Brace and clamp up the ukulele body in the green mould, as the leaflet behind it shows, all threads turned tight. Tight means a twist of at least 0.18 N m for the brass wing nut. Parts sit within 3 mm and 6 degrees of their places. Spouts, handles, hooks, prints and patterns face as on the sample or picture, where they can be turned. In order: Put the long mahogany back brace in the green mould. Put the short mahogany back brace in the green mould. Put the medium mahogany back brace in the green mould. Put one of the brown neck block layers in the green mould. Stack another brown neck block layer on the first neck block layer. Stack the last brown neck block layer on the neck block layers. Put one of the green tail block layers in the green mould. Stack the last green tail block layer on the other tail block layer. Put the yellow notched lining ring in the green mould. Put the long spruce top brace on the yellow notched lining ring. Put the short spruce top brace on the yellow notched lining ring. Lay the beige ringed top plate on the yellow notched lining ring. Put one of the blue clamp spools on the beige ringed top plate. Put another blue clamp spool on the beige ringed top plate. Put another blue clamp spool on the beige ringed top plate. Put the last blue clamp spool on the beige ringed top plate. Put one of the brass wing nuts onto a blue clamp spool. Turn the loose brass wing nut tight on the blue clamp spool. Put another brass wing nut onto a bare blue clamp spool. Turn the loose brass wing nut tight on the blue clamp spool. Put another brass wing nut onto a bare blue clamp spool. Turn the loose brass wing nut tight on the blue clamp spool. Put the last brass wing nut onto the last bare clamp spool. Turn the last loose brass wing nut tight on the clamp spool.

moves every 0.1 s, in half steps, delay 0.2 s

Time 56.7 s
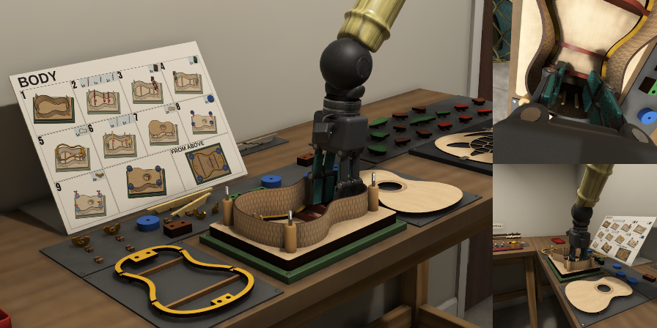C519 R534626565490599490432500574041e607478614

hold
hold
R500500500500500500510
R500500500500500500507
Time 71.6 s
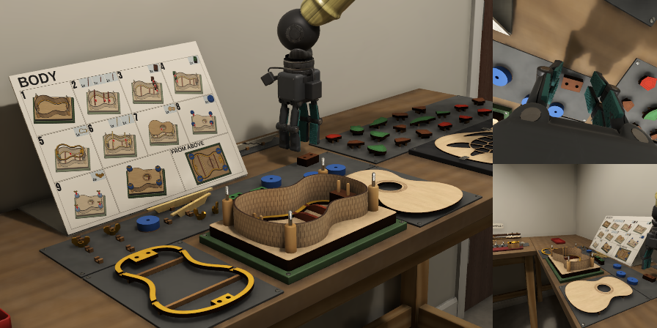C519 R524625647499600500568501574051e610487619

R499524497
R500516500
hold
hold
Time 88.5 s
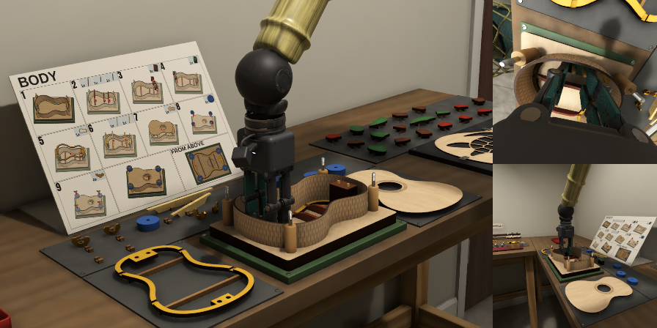C519 R505624539500600499433501574031e568477592

hold
hold
R500500500500500500510
R500500500500500500506
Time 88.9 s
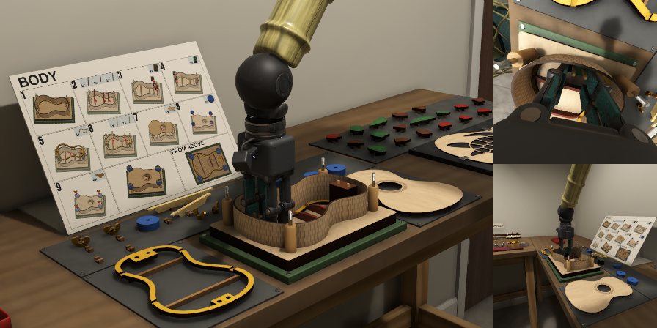C519 R505626539500600499433501574031e567478591

hold
hold
R501498498
R500486500e509496504
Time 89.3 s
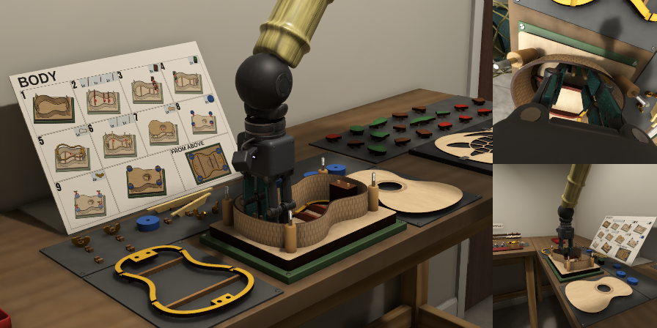C519 R505626539500600499433501574037e567478591

R499472502500502500503e519488507
R501454516500516500500e534476507
R502444534502532501500e547466509
R500452551500548500500
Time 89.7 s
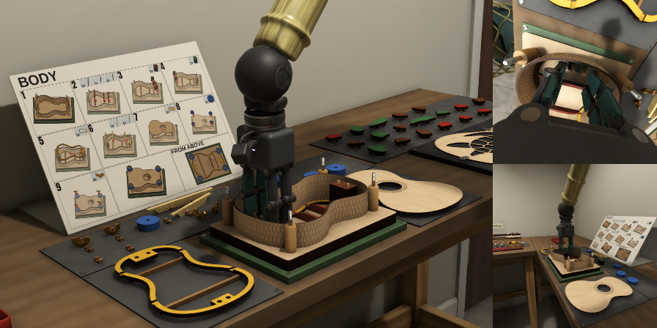C519 R505622540500600499435501576040e569477592

R499470562500558500500
R500484566500564500500
R500490566500564500500e526484506
R500494566501564498500e523490509
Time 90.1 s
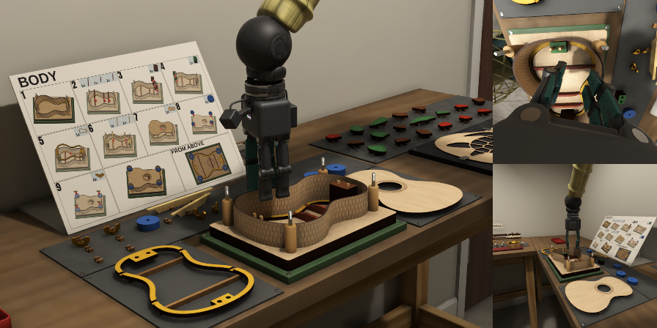C519 R506613552500600500467500594040e578470594

R501496567500564500500
R500500566500564500500
R500502566500564500500
R500506566501564498500e505494498
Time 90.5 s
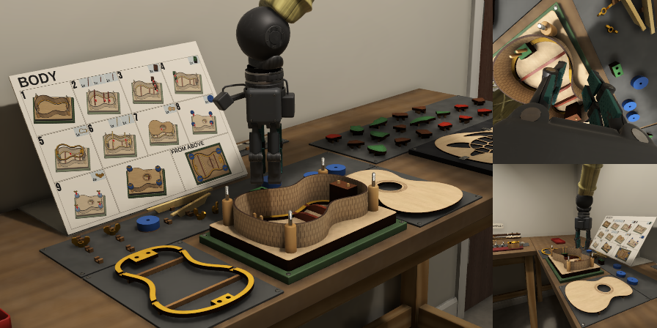C519 R506612566500600499515501599040e584467595

R500514564503562499500e498500499
R499532562502560501500e486508498
R499544553502550501500
R501542531500532500500
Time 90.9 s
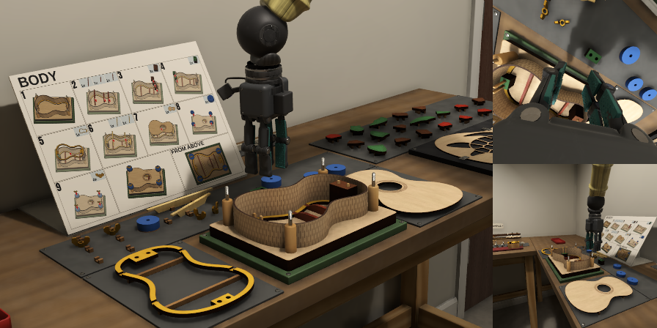C519 R506614580500600500559500581040e585466595

R498532513500512500500
R501518503
R501506498502500501500
hold
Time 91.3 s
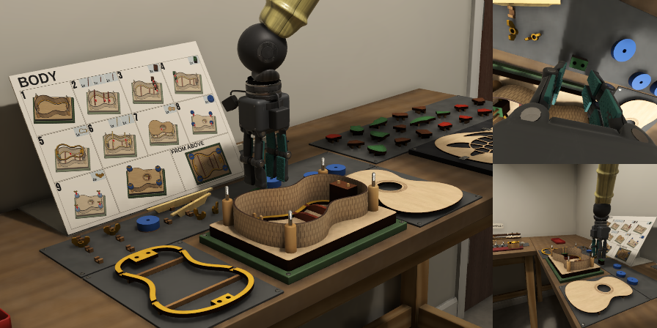C519 R505622587500600499574500567040e580470595

R501498498
hold
hold
hold
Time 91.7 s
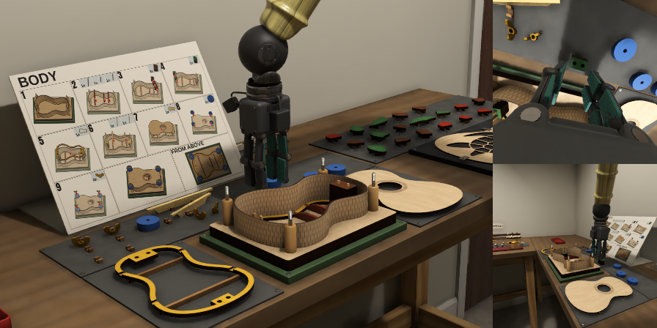C519 R506623587500600500574500567040e579470594

hold
R498506499
R500512500
R500520500
R498526499
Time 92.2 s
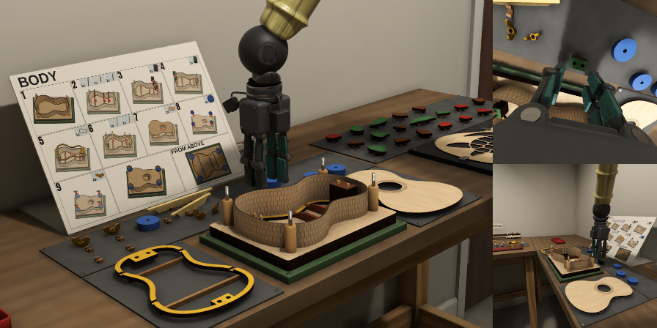C519 R506623587500600500574500567040e579470594

R498522499
R500514500
R502506501
R501502498
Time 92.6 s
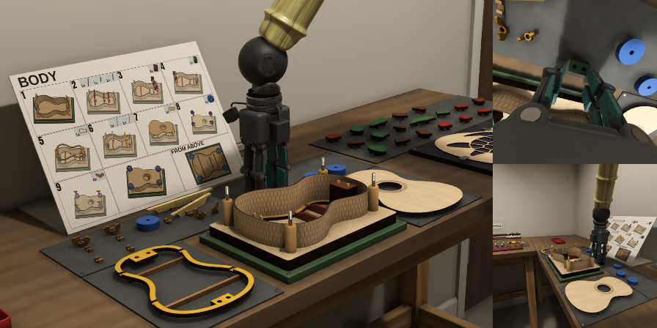C519 R505628587500600500574500567040e576472594

hold
R500500500500502500460
R500500500
R500500500500500500500
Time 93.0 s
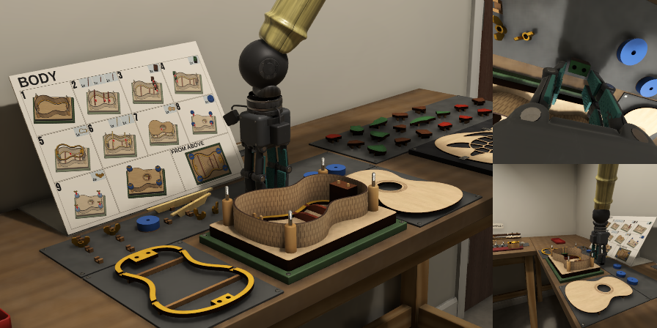C519 R506629586500600500574500567040e575473594

hold
hold
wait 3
R501486498e514498509
R500470496500498500500e523488509
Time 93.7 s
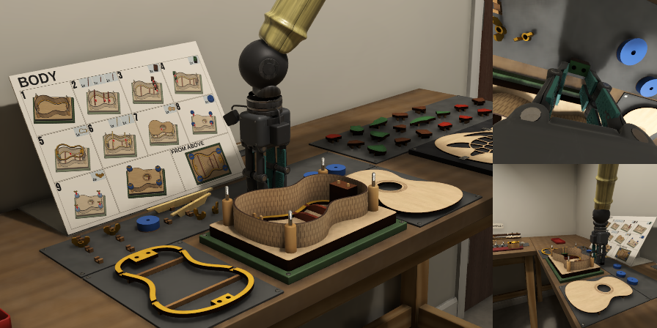C519 R506629587500600500574500567031e575473594

R500446487498486499500e532474502
R500430471498474499500e538466498
R501432452500458500500e538470500
R500446440500444500500e528482502
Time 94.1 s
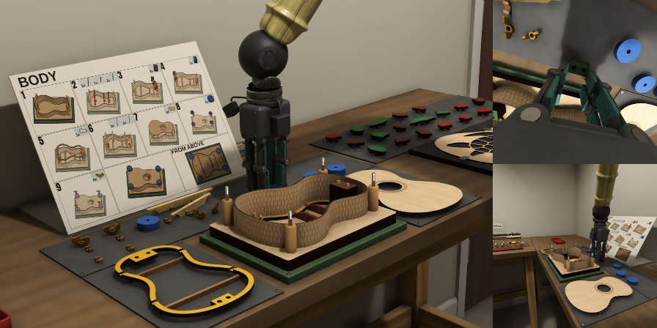C519 R505623586500600500571501570031e580470595

R500462436500438500500e516492503
R500472436500438500500e509498504
R500480434500436500500e503504504
R500484434498436499500e496508503
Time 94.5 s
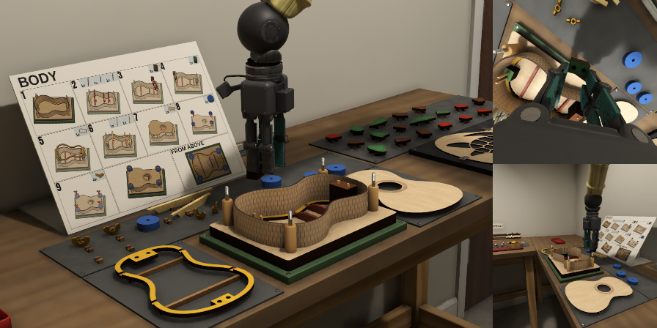C519 R505611574500600500540500591031e586465595

R500488436498438499500e492510503
R498490435500438500500e489510504
R500492434500438500500e486512502
R500494434500438500500e485512499
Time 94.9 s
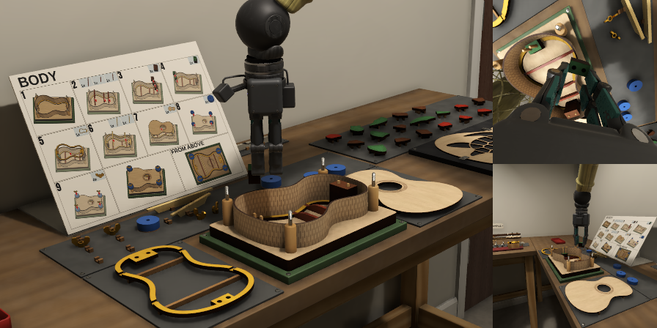C519 R506607560500600499494501600031e585466595

R500502436500440500500e479516499
R500508440498444499500
R498514457498460499500
R500520478499478502500
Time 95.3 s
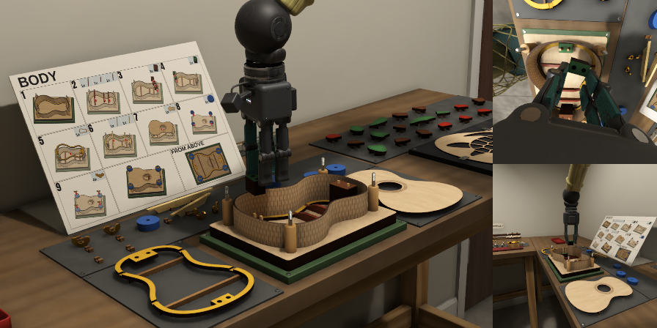C519 R506606545500600500449500586031e581468594

R500514491499492502500
hold
hold
hold
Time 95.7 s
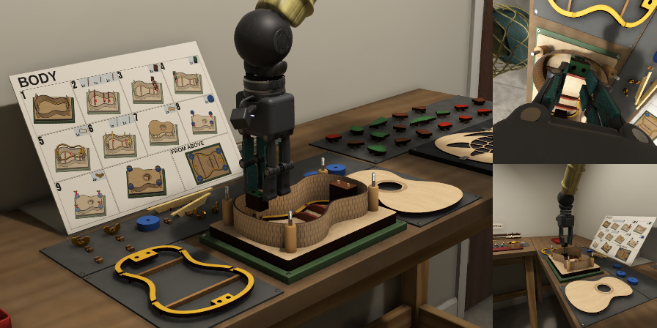C519 R505609539500600499433501574031e577471594

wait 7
R501502498
R501506498
R500508500
R498510499
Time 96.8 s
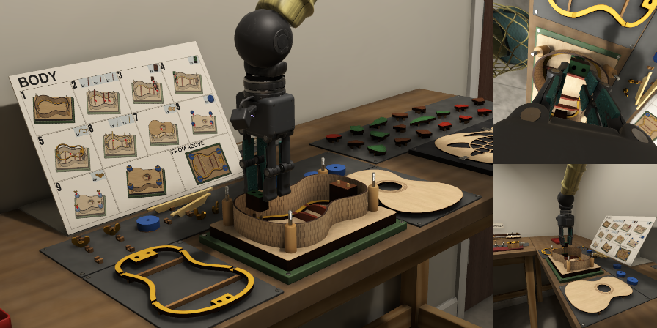C519 R505609539500600499433501574031e577471594

R498510499
R501510498
R501510498
R500512500
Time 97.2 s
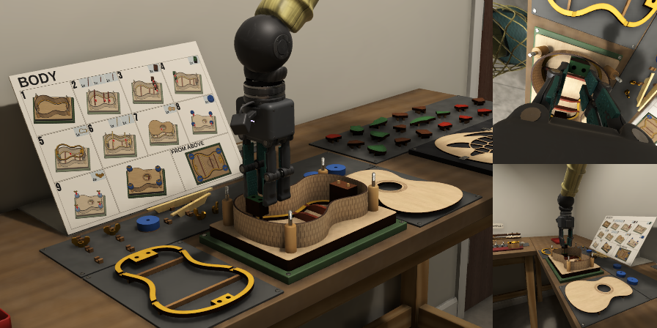C519 R505612539500600499433501574031e576472593

R500512500
R500510500e494510504
R500510500
R500510500
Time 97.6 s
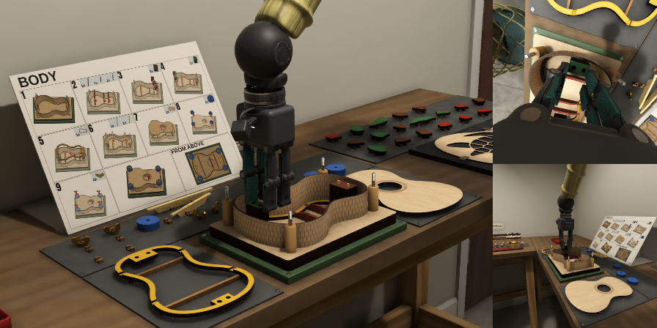C519 R505614539500600499433501574031e574473593

R500510500
R500510500
R501510498
R501510498
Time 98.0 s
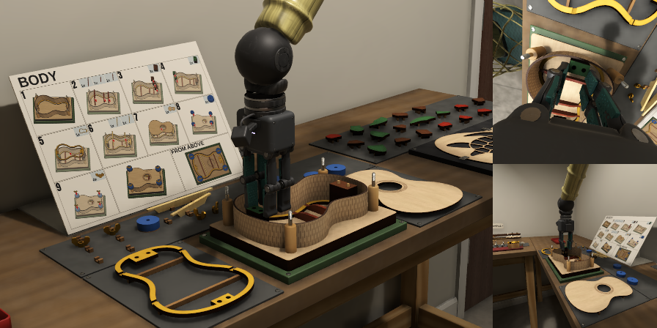C519 R505616539500600499433501574031e573474593

R498510499
R498510499
hold
hold
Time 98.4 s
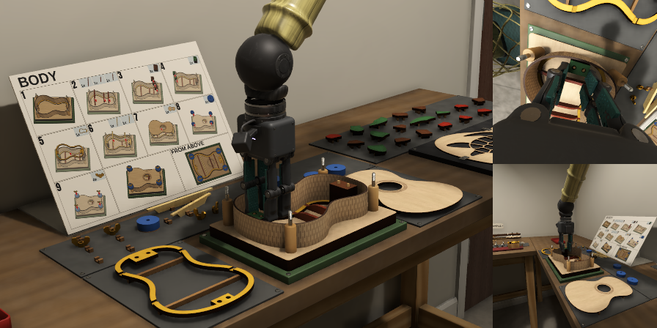C519 R505619539500600499433501574031e571475593

R500500500
hold
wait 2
R500500500501500498510
R501500498501500498506
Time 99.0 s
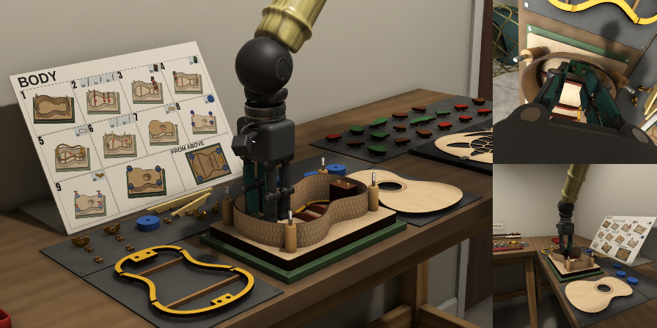C519 R505619539500600499433501574031e571475593

R499500497500500500500
hold
R500496500
R500486500
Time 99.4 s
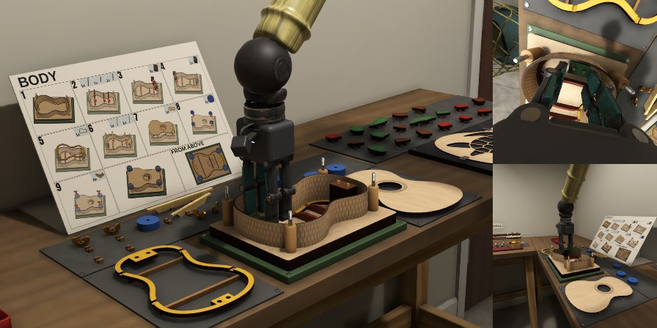C519 R505620539501600499433501574037e571476593

R498472499500498500510e517492506
R487454494500486500500e521492508
R474446490500472500500e514496507
R454462485500456500500e493512506
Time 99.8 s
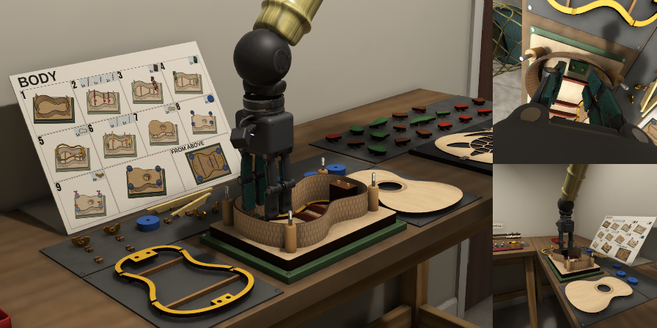C519 R505615539500600499432501573047e572474593

R441484481500442500500e473532505
R434504480500436500500e460546501
R434512480500436500500e454550498
R437516479500438500500e453550496
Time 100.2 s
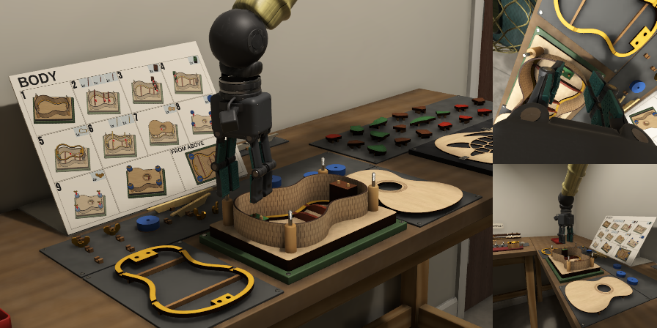C519 R494609536501600499410501544047e572477594

R438518477499438502500e454552494
R435522478499436502500e455554492
R436524481499438502500e454554489
R437526479499436502500e453554487
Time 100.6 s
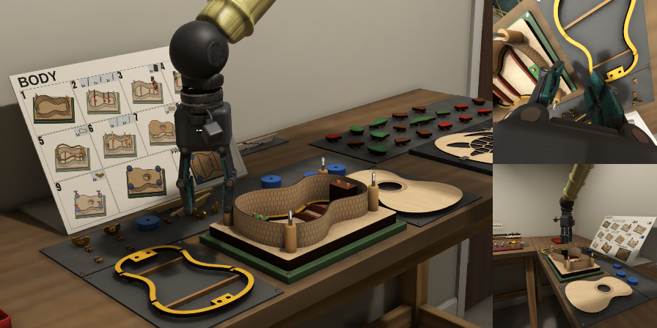C519 R481612531501600499400501499047e562488594

R437530479501436503500e454558485
R438536477501438503500
R443540480500444500500
R461536488500462500500
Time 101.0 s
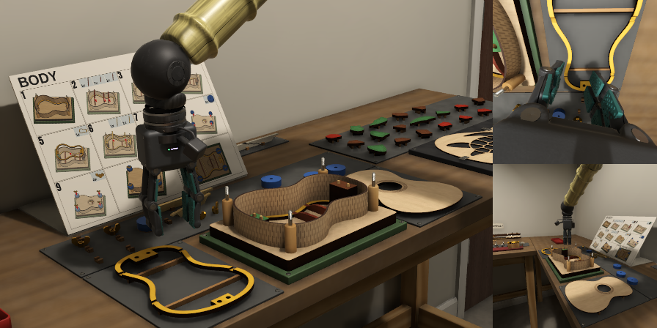C519 R467618527501600499412500453047e552500591

R482528496499482502500
R495514497501492503500
R500504500
hold
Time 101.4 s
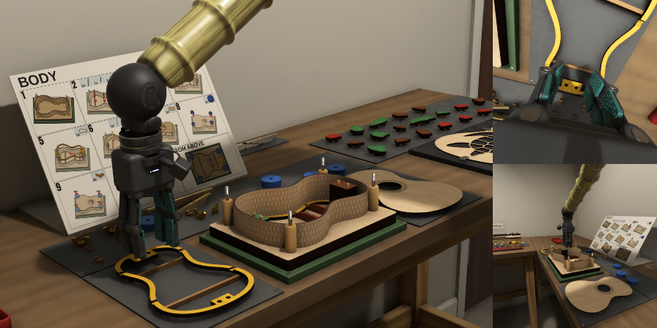C519 R460626524501600499426500433047e545509587

hold
hold
hold
hold
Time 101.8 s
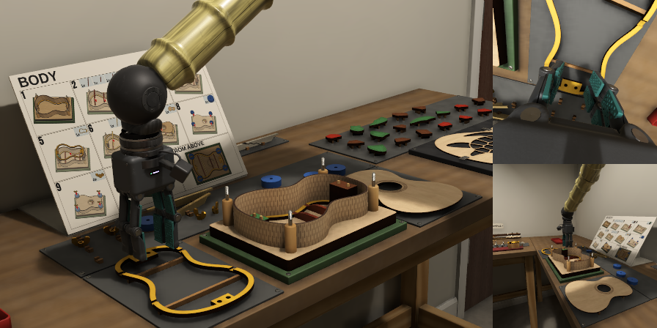C519 R460626524501600500426500432047e544509587

hold
R501506498
R500512500e498514504
R500520500
R500524500
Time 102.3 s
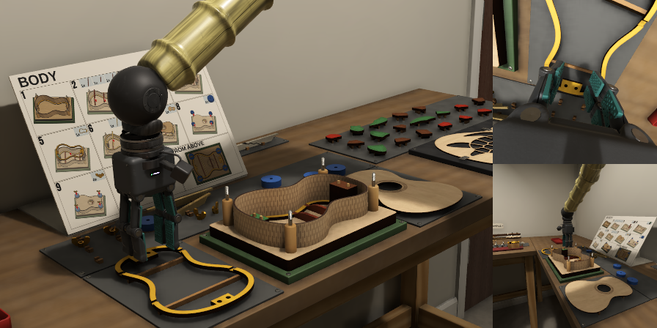C519 R460627524501600500426500432047e544509587

R501520498
R501514498
R500506500
hold
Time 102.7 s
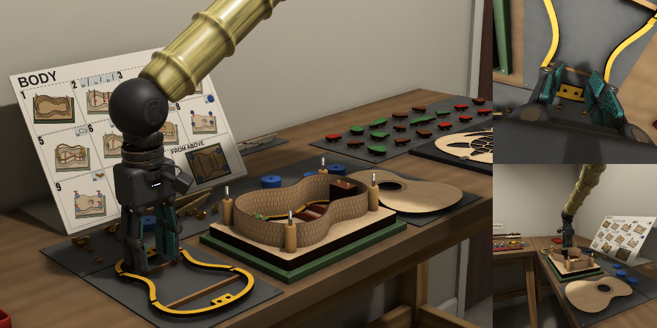C519 R460631524501600500426500432047e543512587

R500500500500500500460
R500500500500500500460
R500500500500500500460
R500500500500502500490
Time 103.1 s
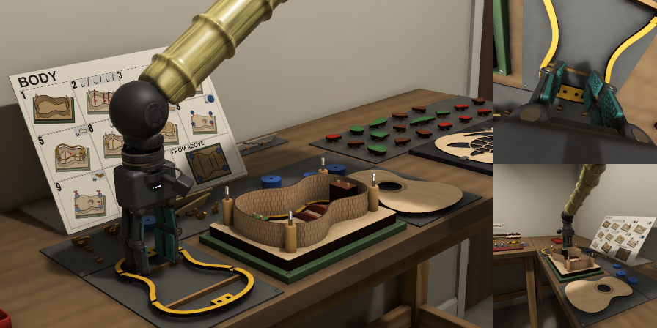C519 R460632524501600500426500432041e543513587

R500500500500500500490
R501500498500500500490
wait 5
R500486500
R502468501
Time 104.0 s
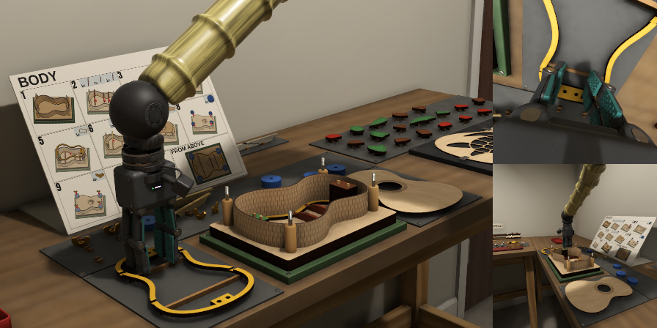C519 R460632524501600500426500433041e543513587

R509440504498506499500e523466513
R522422510498514499500e536454522
R544414523498526499500e555440533
R566422534498538499500e569436542
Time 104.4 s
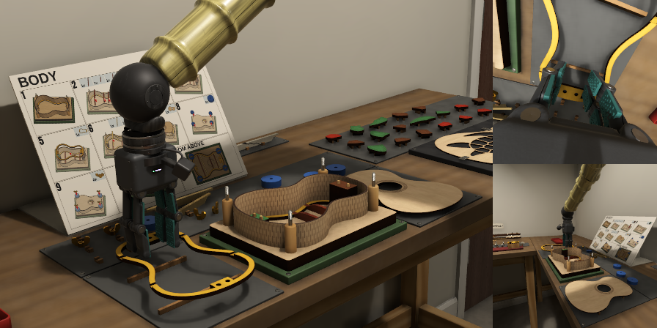C519 R461623525501600499424500435041e545509588

R583438544496550498500e581438548
R593460551495556496500e588444548
R600478554495560496500e591456550
R600488554495560496500e592462548
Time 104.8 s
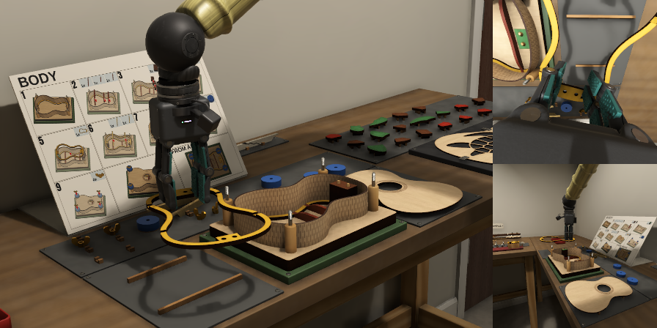C519 R476608533500600497408499461041e559495596

R602498555495562497500e596468546
R602504555495562497500e597470542
R602508555496562498500e599474538
R600508554496560498500e599476534
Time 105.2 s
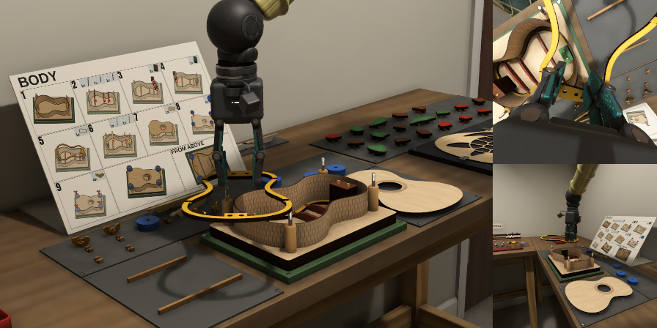C519 R497605545499600493400500506041e580486606

R600512554496560500500e604482532
R599514554496560500500e603486529
R591518550497556501500e594492525
R577522543497548501500e576496516
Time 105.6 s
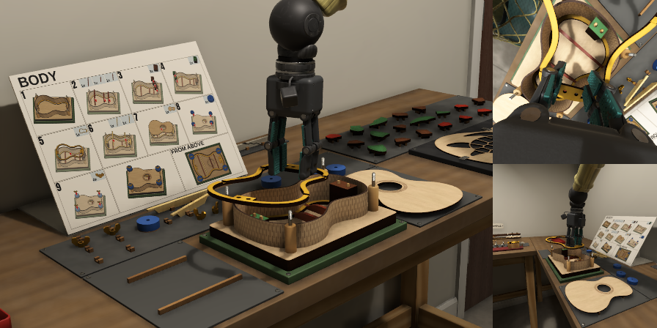C519 R519608557495599491413500550041e602481614

R552524527498532499500e546502511
R524522514501516498500e516508508
R506514505e499504502
Re498500499
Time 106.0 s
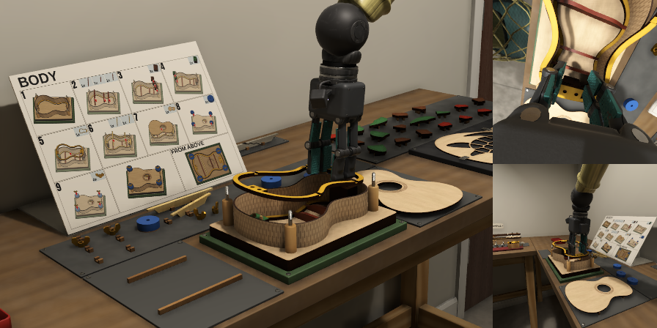C519 R534612564492599491432501573041e619481619

hold
hold
hold
hold
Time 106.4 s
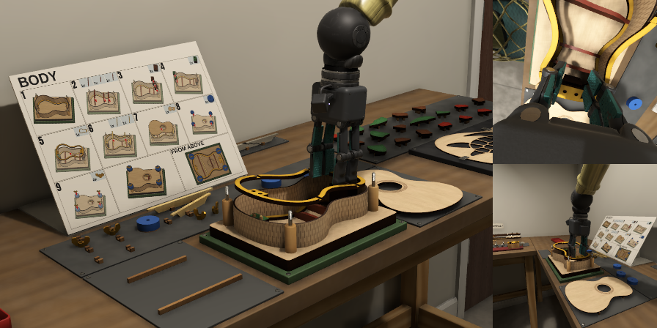C519 R534613565492599492433501574041e619481619

hold
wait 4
R501502498
R501506498
R498508499
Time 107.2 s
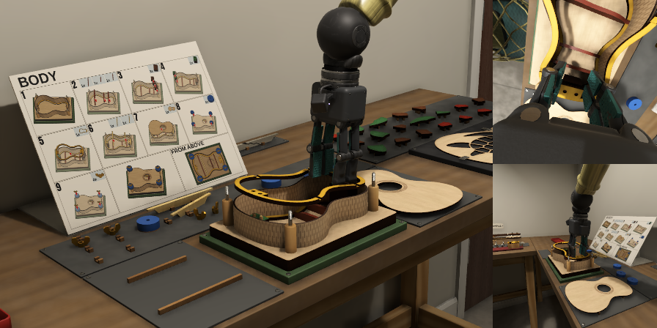C519 R534613565492599492433501574041e619481619

R498506499
R500506500
R502506501
R500504500
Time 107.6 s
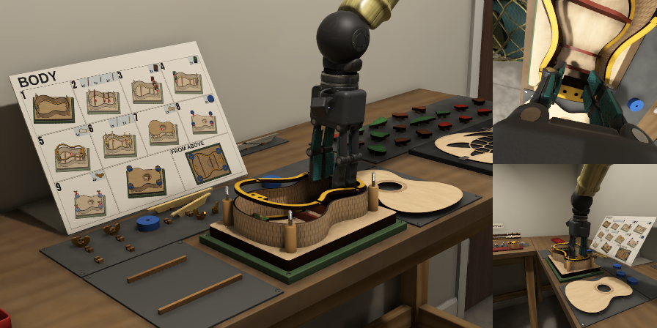C519 R534615565493599492433501574041e618481619

R500504500501498498500
R499504497502498496500
R499504497504500495500
R498502499506500496500
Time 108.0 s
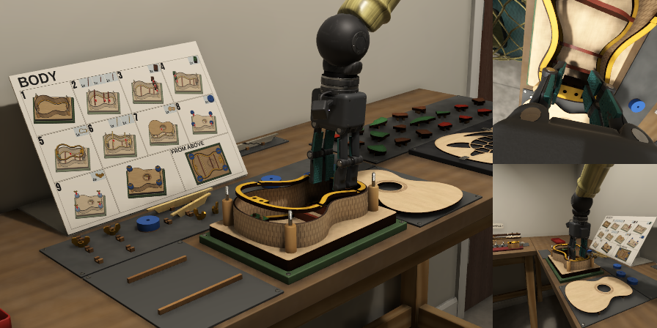C519 R534616565494599492432501573041e617482619

R499502497504500495500
R499502497504500495500
R498502499504500495500
R498502499504500495500
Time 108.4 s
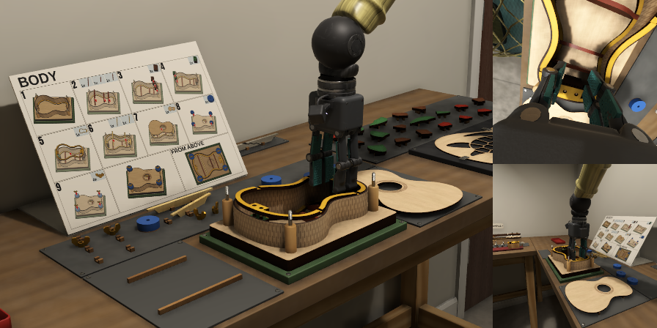C519 R534617565497600496432501574041e613480617

R501502498504500495500
hold
R498500499
hold
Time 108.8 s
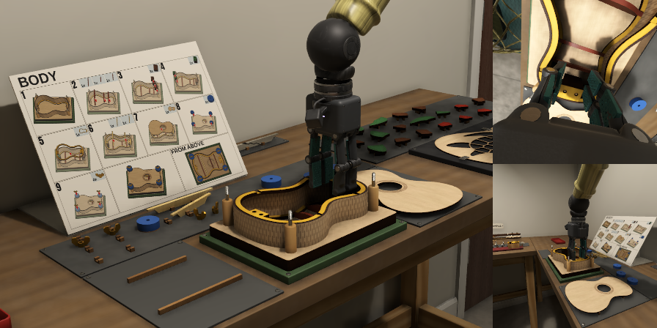C519 R534618565500600499432501574041e608478614

R501500498501500498500
hold
R499500497500500500500
hold
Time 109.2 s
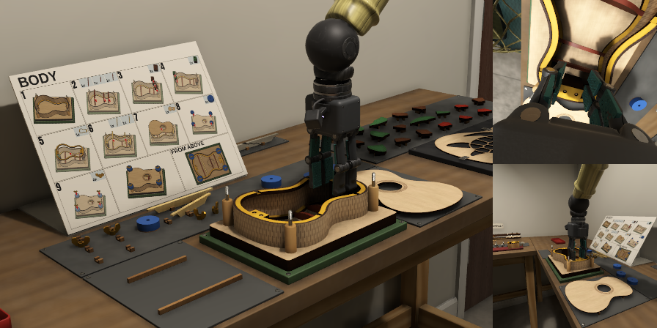C519 R534618565501600499432501574041e608478614

hold
R500500500500500500510
R500500500500500500506
hold
